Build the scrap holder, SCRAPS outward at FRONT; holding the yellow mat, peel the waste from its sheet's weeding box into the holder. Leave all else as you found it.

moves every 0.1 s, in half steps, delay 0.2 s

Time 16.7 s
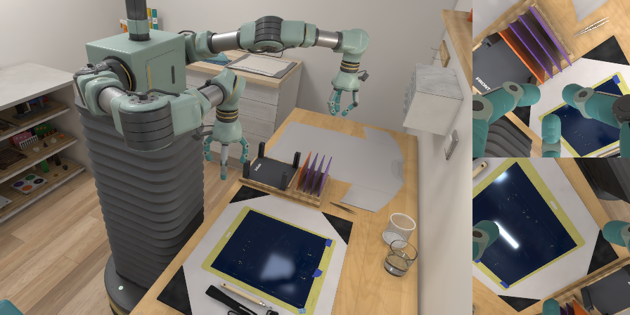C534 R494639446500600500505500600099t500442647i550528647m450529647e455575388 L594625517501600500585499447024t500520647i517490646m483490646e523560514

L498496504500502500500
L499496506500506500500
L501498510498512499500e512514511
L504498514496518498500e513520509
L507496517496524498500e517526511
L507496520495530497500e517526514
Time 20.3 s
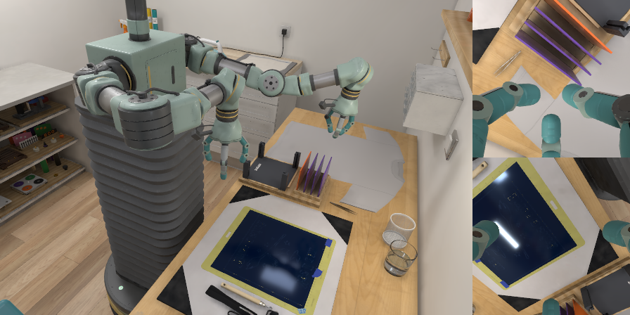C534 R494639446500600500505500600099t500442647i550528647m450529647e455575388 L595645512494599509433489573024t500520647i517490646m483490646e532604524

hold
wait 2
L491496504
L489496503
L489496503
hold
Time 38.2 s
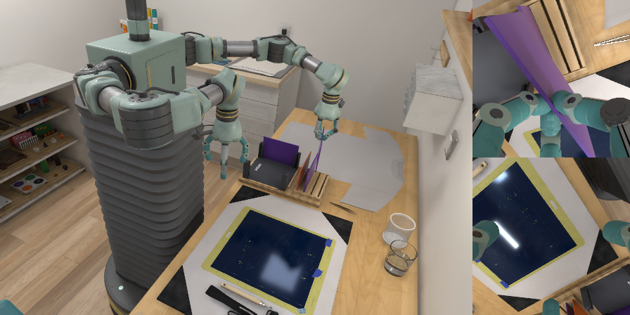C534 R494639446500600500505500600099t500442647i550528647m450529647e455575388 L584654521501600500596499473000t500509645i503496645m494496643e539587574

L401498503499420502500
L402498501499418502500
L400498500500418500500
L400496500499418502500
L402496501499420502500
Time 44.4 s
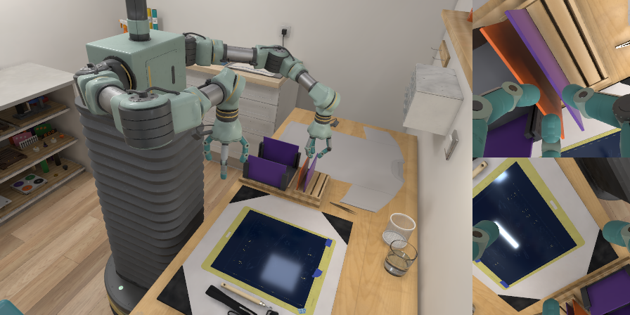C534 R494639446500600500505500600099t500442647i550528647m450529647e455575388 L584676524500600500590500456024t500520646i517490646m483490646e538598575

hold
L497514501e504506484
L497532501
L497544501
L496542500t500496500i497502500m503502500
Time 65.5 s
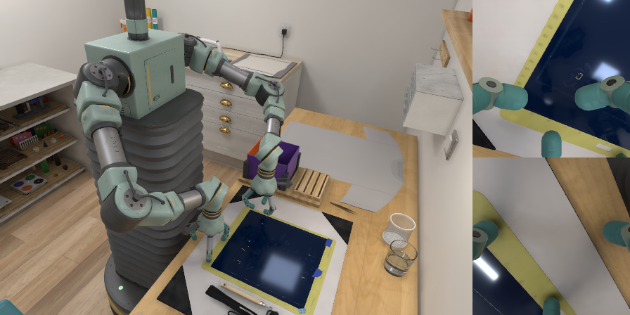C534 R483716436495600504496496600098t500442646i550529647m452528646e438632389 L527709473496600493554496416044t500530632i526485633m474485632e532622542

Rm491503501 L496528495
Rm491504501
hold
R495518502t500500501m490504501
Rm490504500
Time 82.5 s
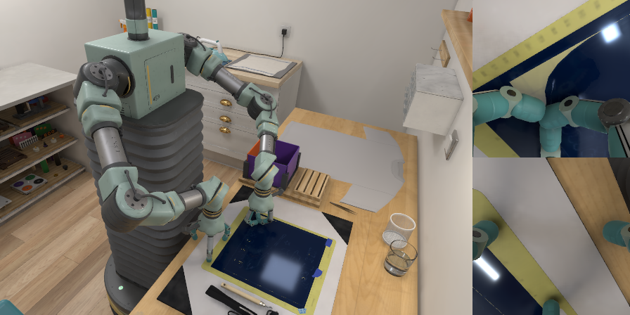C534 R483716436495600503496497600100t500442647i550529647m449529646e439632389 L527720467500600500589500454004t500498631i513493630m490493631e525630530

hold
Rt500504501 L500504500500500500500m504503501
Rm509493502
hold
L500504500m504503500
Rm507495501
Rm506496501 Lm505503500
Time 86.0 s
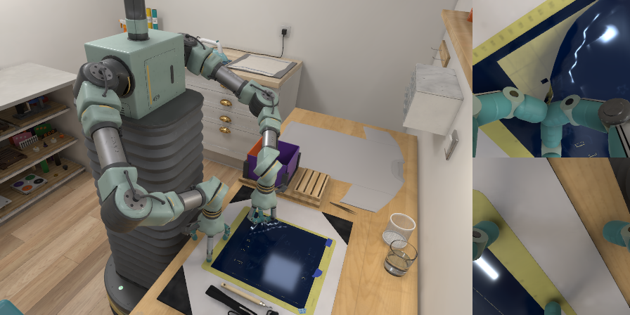C534 R483716436496600504496496600102t500442646i550529647m447532647e438632389 L529712462500600499589499454000t500499632i511494629m491495633e526625527

Rt500507501i491495500m508494501 L511444467490500497500
Rt500512500i486492499m514490500 L511442467488500496500
L511444467488500496500i486508488
Rt500507500i497499500m511491500 L511442467488500496500
Rt500503501i504503501m507493501 L510442469488500496500
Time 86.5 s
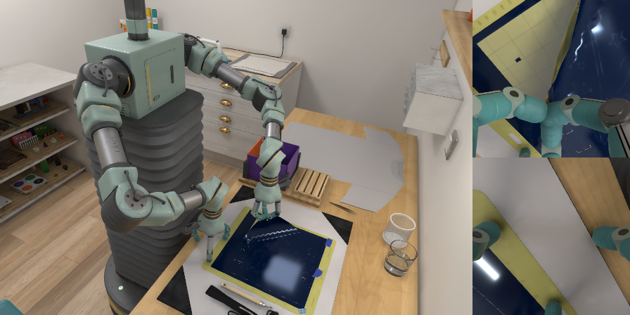C534 R483716436496600503496497600091t500445646i540523647m450532646e438632389 L531700455503600491589493454000t500499632i511494629m491495633e528619527

Rt500500501i507504501m503496501 L509440471488500496500
Rt500499500i507504500m501498501 L508438473488500496500
Rt500498500i505503499m499499501 L507438474488500496500
Ri504502499m499500501 L508434477490500497500
Rt500498501i503502500m498501501 L506428476490500497500m523513479
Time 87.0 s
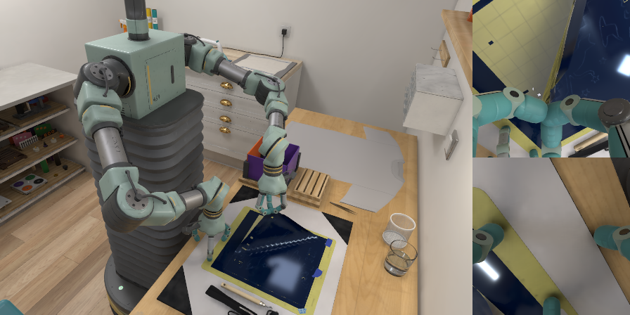C534 R484716436495600503496497600089t500446646i544525647m454527646e439632389 L533687448506598482588487455000t500498632i510494629m491495633e531613526

R489520499i503501500 L508422477490500497500
Rt500497501i502501500 L506420481490500497500
L505420482490500497500e508454502
Rm497501501 L504420484490500497500e508448502
L503418486490500497500e507452504
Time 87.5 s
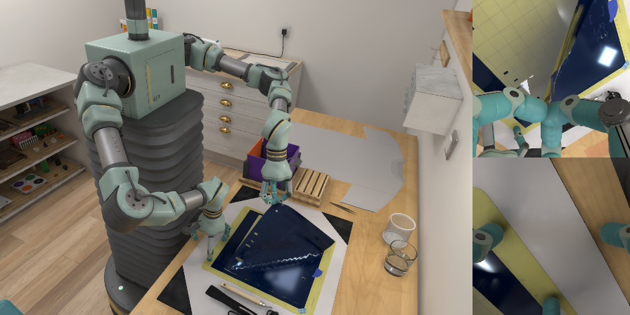C534 R483716436495600503495497600092t500446646i548528647m454527645e439632389 L535670442508596474588481456000t500498632i511494629m491495633e533604526

Ri501501500 L504418488490500497500
L504418488490500497500
L503418486490500497500
L503418486490500497500
L503418486490500497500
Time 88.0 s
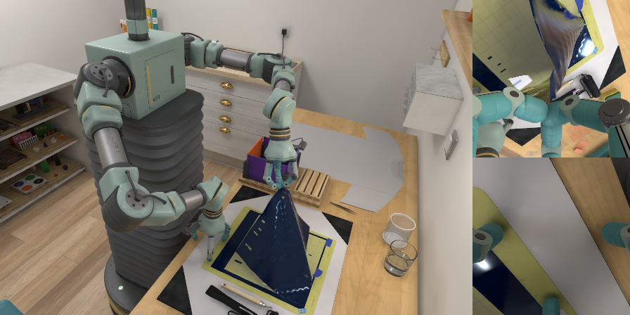C534 R483716436495600503495497600093t500446646i549528647m454527645e439633389 L536652439511594467587475458000t500498632i510494629m491495633e534593528

L504424488492500498500
L503434490492500498500
L501454494
hold
L501492498
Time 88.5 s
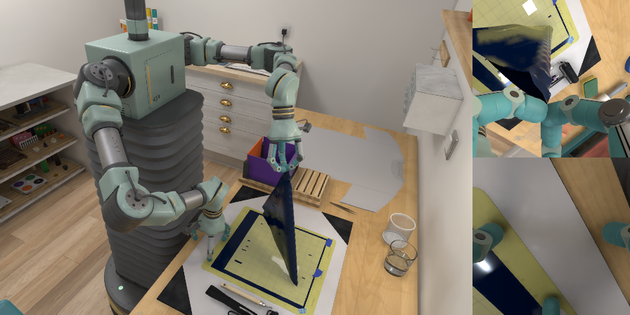C534 R483716436495600503495497600093t500446646i549528646m454527645e439633389 L537635436512591460587471460000t500498632i510494629m491495633e535584529

hold
hold
hold
hold
hold
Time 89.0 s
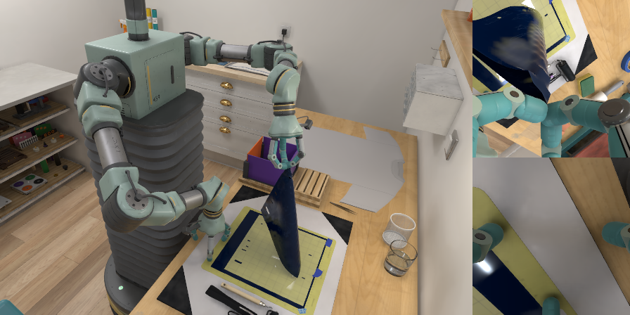C534 R483716436495600503495497600093t500446646i549528646m454527645e439633389 L537633435512591460587471460000t500498632i510494629m491495633e534582529

hold
hold
hold
hold
hold
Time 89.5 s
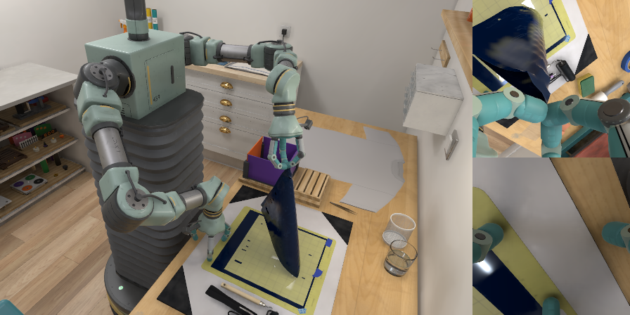C534 R483716436495600503495497600093t500446646i549528646m454527645e439633389 L537633435512591460587471460000t500498632i510494629m491495633e534582529

hold
hold
hold
hold
hold
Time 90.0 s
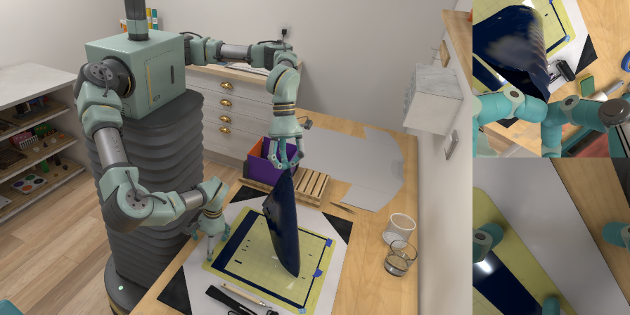C534 R483716436495600503495497600093t500446646i549528646m454527645e439633389 L537633435512591460587471460000t500498632i510494629m491495633e534582529

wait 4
R489502499t500496500i501500500m497502501 L499480515503500499500
R489482499t500492501i505502501m493504502 L500458530504500500500
R494458499t500487500i510505500m489507501 L500430550506500501500
R499436502t500487500i511506500m489507500 L499412565508500502500
R499426502 L497400578510500503500
R498426504t500496500 L497398580512498504500
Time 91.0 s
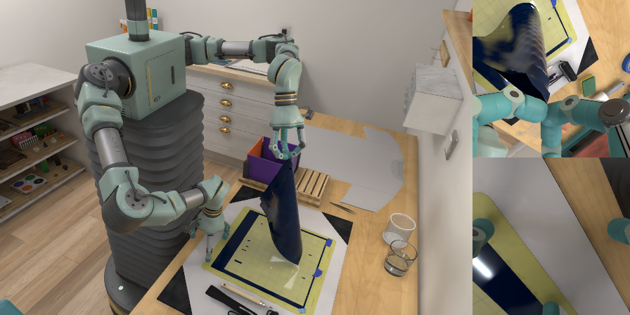C534 R483712435493600504496496600112t500436647i555532647m445532647e439631388 L538626441512592463587472459000t500498632i510494629m491495633e535577532

R501426503 L500400580511498506500
R502428501 L500404580512500504500
R501436498 L502410585512500504500
R500448500 L501416591512500504500
R499468502 L500426600512500504500
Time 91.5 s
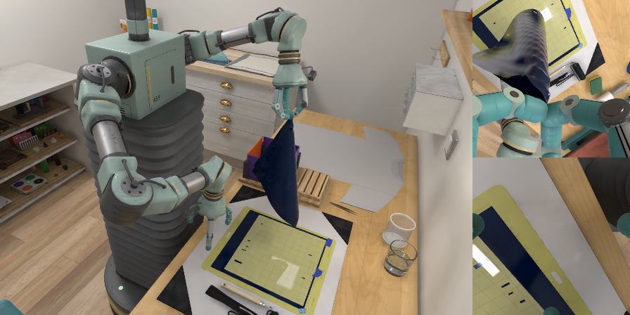C534 R483696436492600504496496600124t500429647i561535647m439535646e441620384 L538603459510595470588478458000t500498632i510494629m491495633e534560545

R498484504 L500440609512500504500e483454573
L501456616512500504500
L500470621513498505500
L502484622513498505500
L501492624512500504500
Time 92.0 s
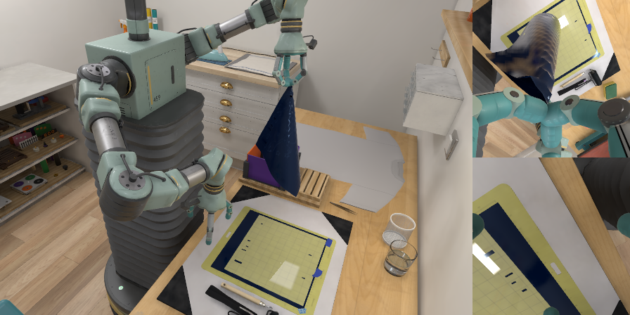C534 R483690436492600504496496600124t500429647i561535647m439535646e441616383 L539589483507597478589484456000t500498632i510494629m491495633e530548562

L501496624512500504500
L501496624512500504500
L501498624512498504500
L500498623512500504500
L500498623512500504500
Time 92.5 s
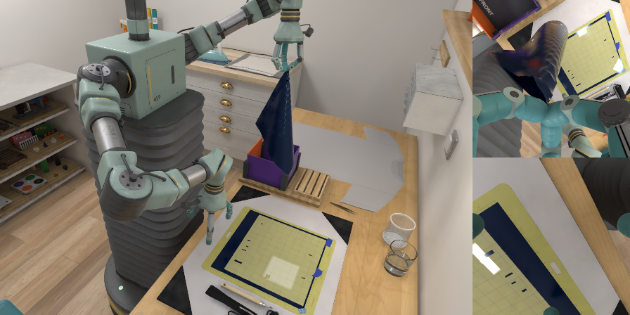C534 R483690436492600504496496600124t500429647i561535647m439535646e441616383 L540588511505599487589490456000t500498632i510494629m491495633e527548584

L500498621513500505500e456496576
L501498616512498504500e439468571
L500496609512498504500e424444561
L498496592510500503500e425442546
L497496573508500502500e437450527
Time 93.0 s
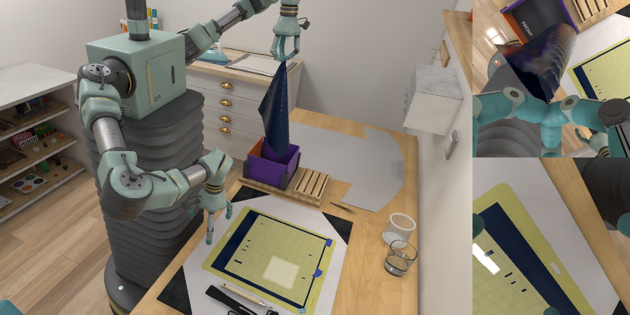C534 R483690436492600504496496600124t500429647i561535647m439535646e441616383 L542588539501600496590497456000t500498632i510494629m491495633e517548604

L498498546e459466512
L499498522
hold
hold
hold
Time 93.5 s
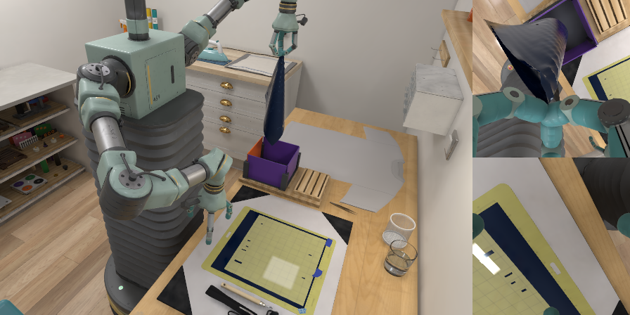C534 R483690436492600504496496600124t500429647i561535647m439535646e441616383 L542588552500600499590500456000t500498632i510494629m491495633e504538612

hold
L496496500
hold
hold
hold
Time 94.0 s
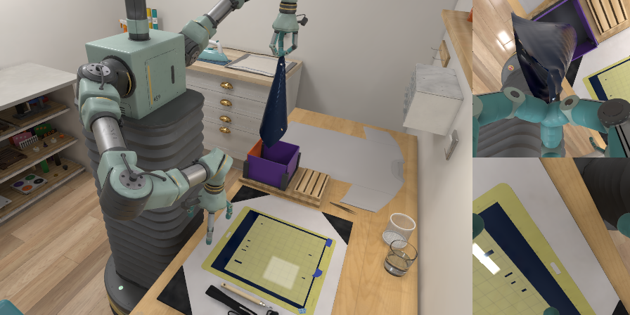C534 R483690436492600504496496600124t500429647i561535647m439535646e442616383 L542588552500600500590500456000t500498632i510494629m491495633e504538612

hold
hold
hold
hold
hold
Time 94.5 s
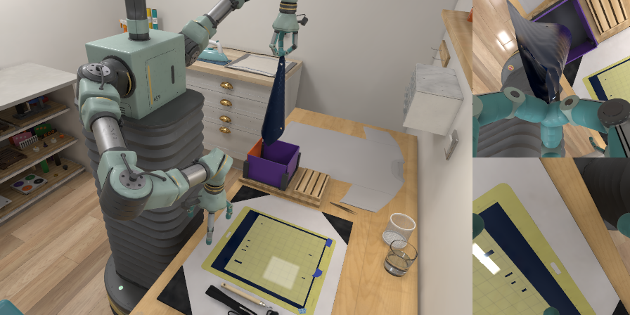C534 R483691436492600504496496600124t500429647i561535647m439535646e442616383 L542588552500600500590500456000t500498632i510494629m491495633e504538612

hold
hold
hold
hold
hold
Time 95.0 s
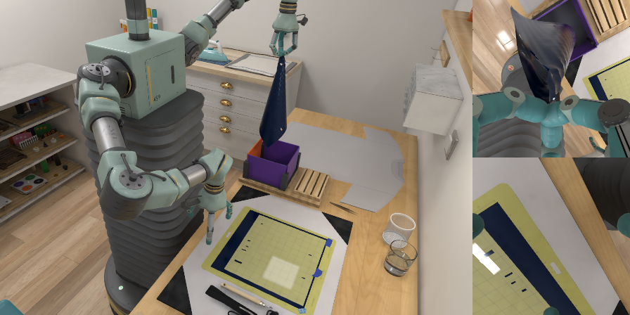C534 R483690436492600504496496600124t500429647i561535647m439535646e442616383 L542588552500600500590500456000t500498632i510494629m491495633e504538612

hold
hold
hold
hold
hold
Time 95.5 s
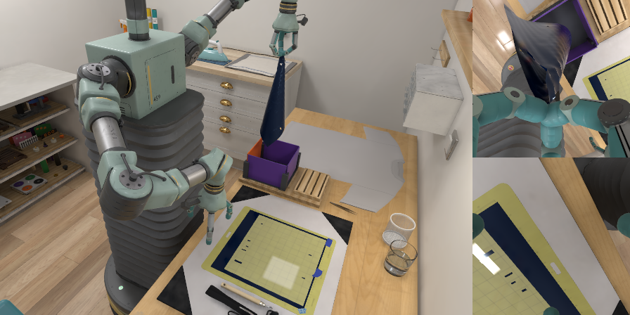C534 R483690436492600504496496600124t500429647i561535647m439535646e442616383 L542588552500600500590500456000t500498632i510494629m491495633e504538612

hold
hold
hold
hold
hold
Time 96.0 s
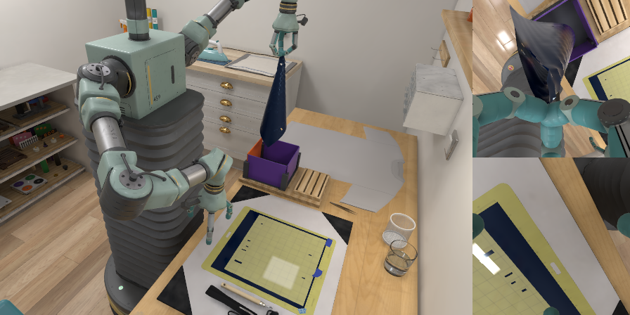C534 R483691436492600504496496600124t500429647i561535647m439535646e442616383 L542588552500600500590500456000t500498632i510494629m491495633e504538612

hold
hold
hold
hold
hold
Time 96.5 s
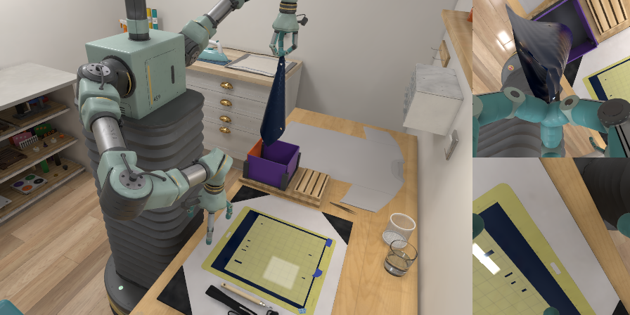C534 R483691436492600504496496600124t500429647i561535647m439535646e442616383 L542588552500600500590500456000t500498632i510494629m491495633e504538612

hold
hold
hold
hold
hold
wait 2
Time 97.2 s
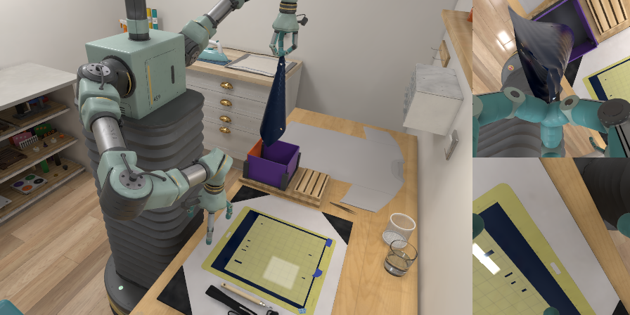C534 R483691436492600504496496600124t500429647i561535647m439535646e442616383 L542588552500600500590500456000t500498632i510494629m491495633e504538612

hold
hold
L496508498500488500500e511508497
L497518496500478500500e517518498
L499528497500468500500e521524500
L499530497500464500500e521528502
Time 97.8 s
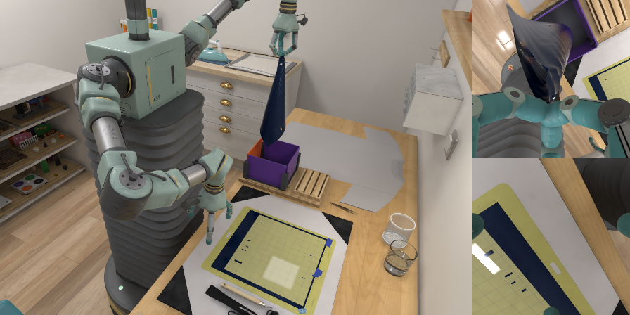C534 R483690436492600504496496600124t500429647i561535647m439535646e442616383 L542588552500600500591500458000t500498632i510494629m491495633e505539612

L499532497500460500500e521528502
L497532496500460500500e520528502
L497534496500460500500e521528500
L497534496500460500500e521528500
L499532497500460500500e516522500
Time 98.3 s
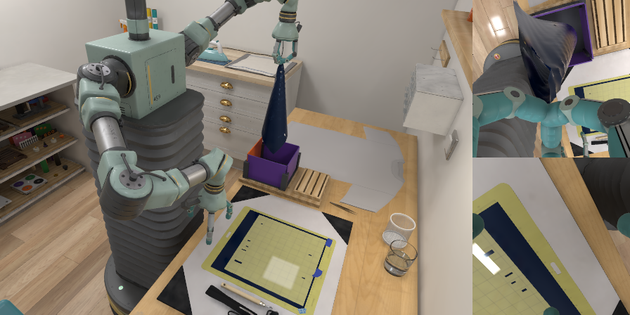C534 R483690436492600504496496600124t500429647i561535647m439535646e441616383 L542596551500600500599500485000t500498632i510494629m491495633e508545613

L499532497500462500500e514520499
L499530497500464500500e514522499
L497524496500470500500e513518498
L496514498501482498500
L496504498500492500500
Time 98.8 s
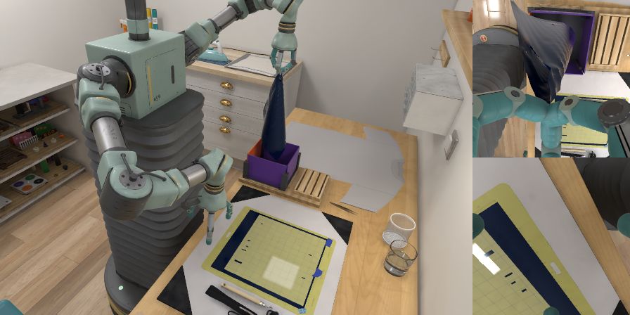C534 R483691436492600504496496600124t500429647i561535647m439535646e441616383 L543604551500600500599500516000t500498632i510494630m491495633e511550614

hold
hold
hold
hold
L496496500
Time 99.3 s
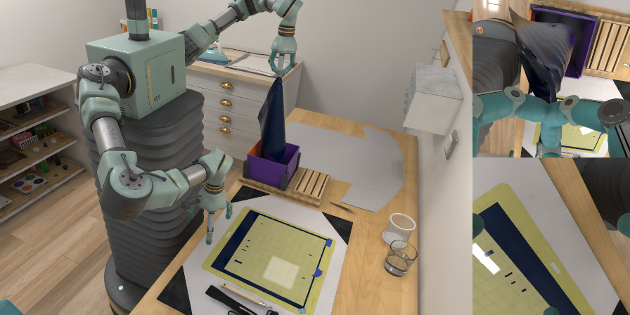C534 R483690436492600504496496600124t500429647i561535647m439535646e441616383 L543606550500600500597500524000t500498632i510494630m491495633e512551614

hold
hold
L496496500
hold
hold
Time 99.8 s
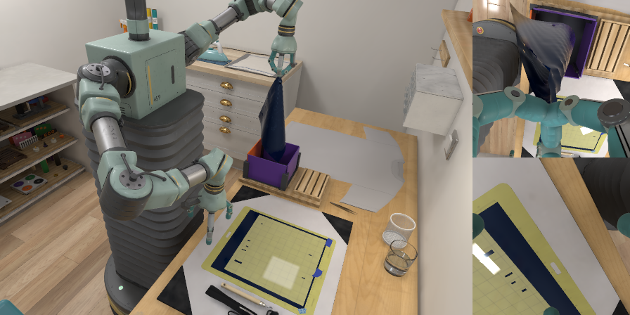C534 R483690436492600504496496600124t500429647i561535647m439535646e441616383 L543606550500600500597500524000t500498632i510494630m491495633e512551614

hold
L501512485
L506526472
L513540459
L514546453
L515548451
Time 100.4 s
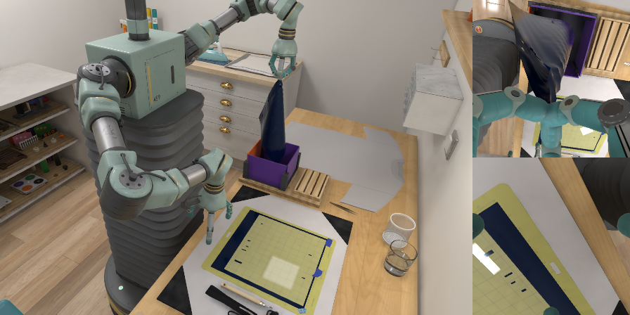C534 R483690436492600504496496600124t500429647i561535647m439535646e441616383 L543609547499600500597501524000t500498632i510494630m491495633e514552612

L515548451
L514548453
L513550455
L510556460
L509564466
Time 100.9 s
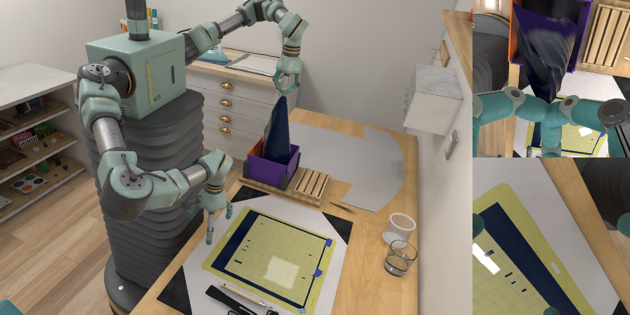C534 R483691436492600504496496600124t500429647i561535647m439535646e442616383 L547621536499600500597501524000t500498632i510494630m491495633e522554603

L505572478
L501580489
L496584503
L493586512e514546499
L490588522
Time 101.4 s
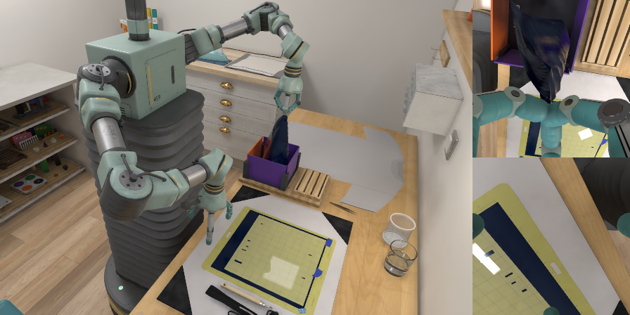C534 R483691436492600504496496600124t500429647i561535647m439535646e441616383 L549638530499600500597501524000t500498632i510494630m491495633e528562596

L486592531
L484592537
L484592539
L486592538
L485592535
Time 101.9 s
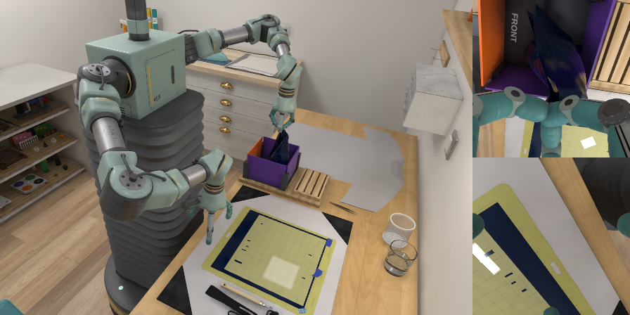C534 R483691436492600504496496600124t500429647i561535647m439535646e441616383 L547659536499600500597501524000t500498632i510494630m491495633e530574599

L488588526
L491584516
L496580507
L496580503
L497578501e513544473
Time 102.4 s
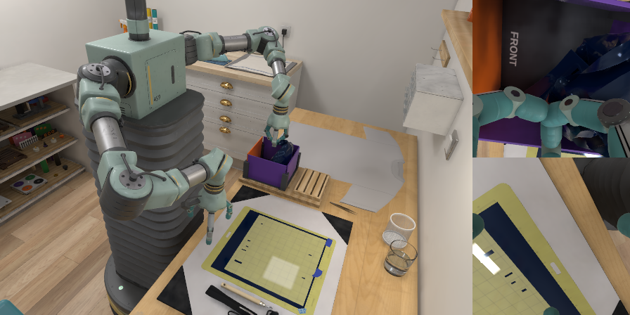C534 R483690436492600504496496600124t500429647i561535647m439535646e441616383 L546680542499600500597501524000t500498632i511494630m491495633e529587603

L496578498e512540474
L498570499
L497558501
L497534501
hold
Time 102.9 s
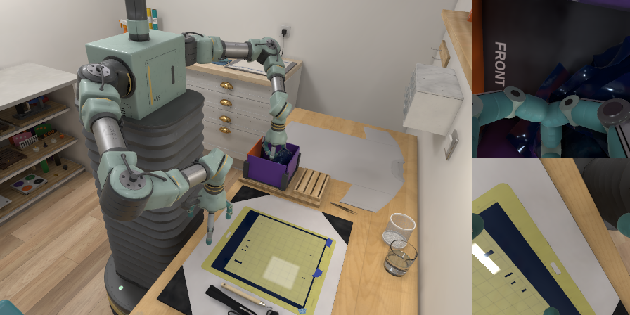C534 R483691436492600504496496600124t500429647i561535647m439535646e442616383 L546698543499600500597501524000t500498632i511494630m491495633e531597598

hold
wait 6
Lt500491490i489506490m519511483
Lt500507497i499500497m505503493
Lt500522501i510494502m489494499
Lt500528502i514490504m485490501
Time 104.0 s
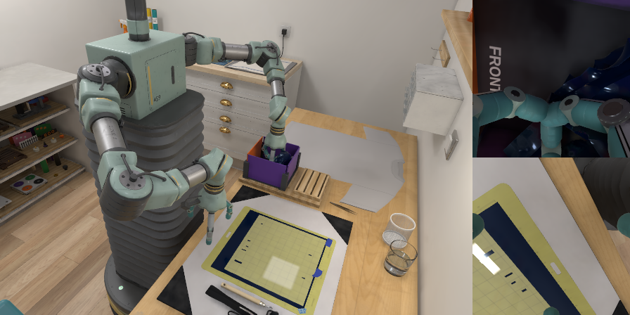C534 R483691436492600504496496600124t500429647i561535647m439535646e442616383 L545701543500600500597500524000t500498632i511495630m491495633e532600597

hold
Lt500514500
Lt500505500
Lt500503501i495503498m505503498
Lt500497500i489506495m512507495
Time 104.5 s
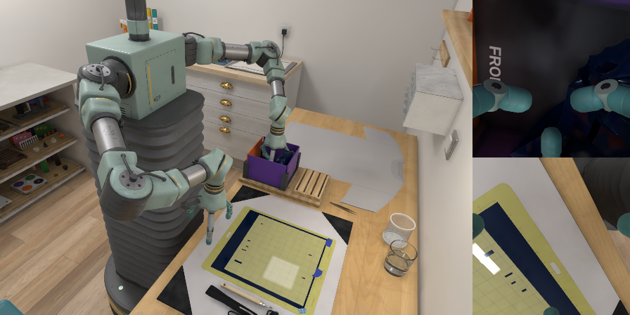C534 R483691436492600504496496600124t500429647i561535647m439535646e442616383 L545701543500600500597500524038t500527633i524486633m477487633e532600597

Lt500492497i484509491m516509491
L498484499t500490495i486508493m514508493
L498464499t500502500i510495504m489494504
L497438501t500505502i514492507
L497416501
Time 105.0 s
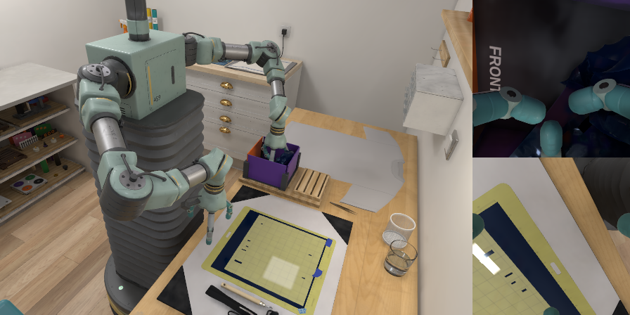C534 R483691436492600504496496600124t500429647i561535647m439535646e442616383 L545701543500600500597500524014t500523630i510494626m491495626e532599597

L497400501m494496502
L498394499
L496392500
L496392498
L496394498e489440512
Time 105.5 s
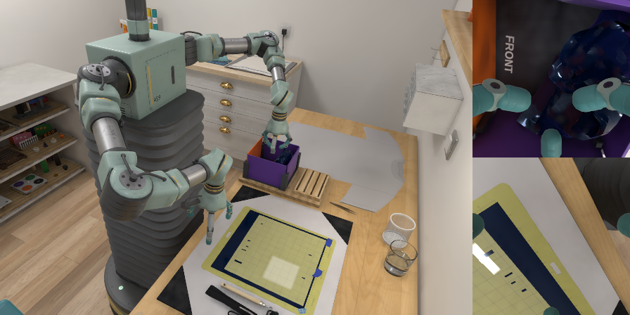C534 R483690436492600504496496600124t500429647i561535647m439535646e442616383 L546683543500600500597500524039t500528632i524486632m476486632e530589602

L498396499
L497408501
L497426501
L496452500
L498474499
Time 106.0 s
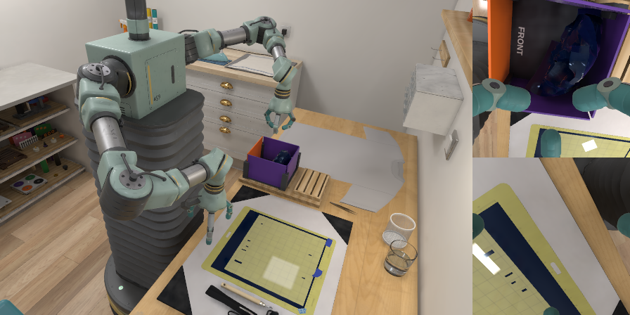C534 R483690436492600504496496600124t500429647i561535647m439535646e441616383 L545659543500600500597500524039t500528632i524486632m476486632e526576606

hold
hold
hold
hold
hold
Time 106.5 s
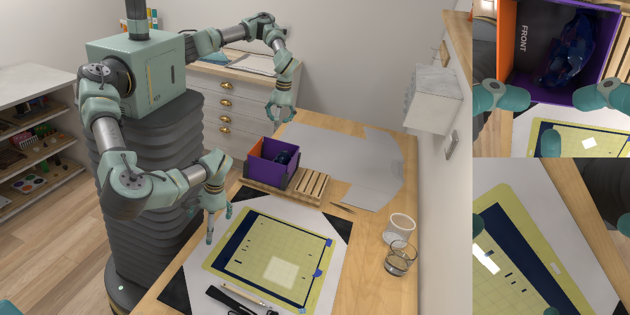C534 R483691436492600504496496600124t500429647i561535647m439535646e441616383 L545653543500600500597500524039t500528632i524486632m476486632e525573607

hold
hold
hold
hold
hold
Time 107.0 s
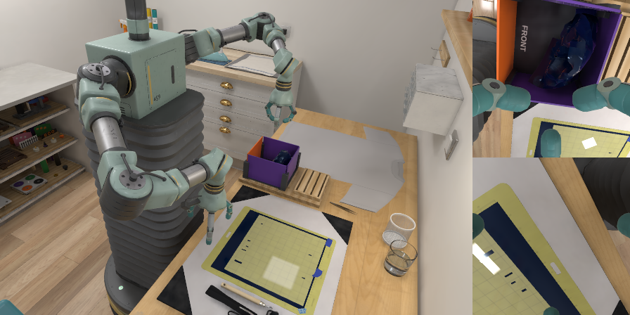C534 R483690436492600504496496600124t500429647i561535647m439535646e441616383 L545653543500600500597500524039t500528632i524486632m476486632e525573607

hold
hold
hold
hold
hold
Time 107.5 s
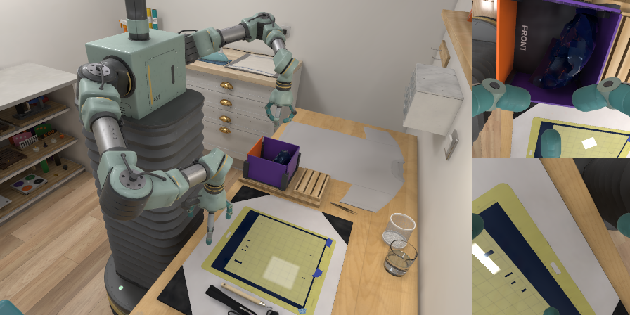C534 R483690436492600504496496600124t500429647i561535647m439535646e441616383 L545653543500600500597500524039t500528632i524486632m476486632e525573607

done
